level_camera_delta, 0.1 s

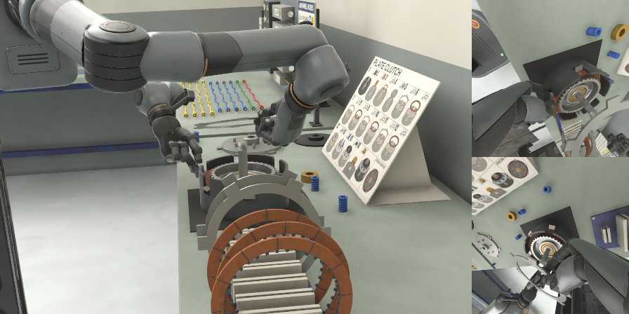R 45 282 1170, -59 5 81, 2 100 -4, 0, tips 17 38 123, 24 53 124, 6 50 124, -13 42 57. L -108 371 1275, 49 -7 -87, -3 -100 6, 0, tips 35 -78 95, 30 -110 121, 6 -40 65, -13 -38 59. Base. Camera 493, -1 29 96, 100 4 0

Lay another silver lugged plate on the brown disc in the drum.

R499515500500500500500t504537479i499482491m500482488r500501499 L500499500500500500500t500500500i500502501m500500500r500500500 B500500500
